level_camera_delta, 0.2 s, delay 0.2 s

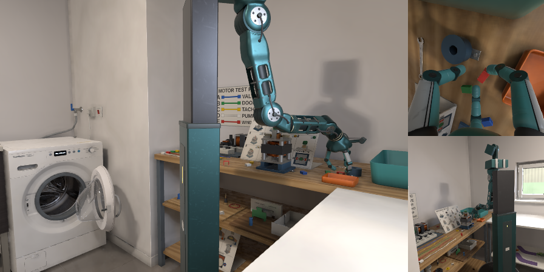R 619 252 1118, 29 94 19, -78 35 -52, 48, tips 0 -32 153, 28 16 152, -28 16 153. Base. Camera 296, 0 10 99, 100 0 0

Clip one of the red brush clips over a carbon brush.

R500514500500500500500t500500500i500500500m500500500 B500500500
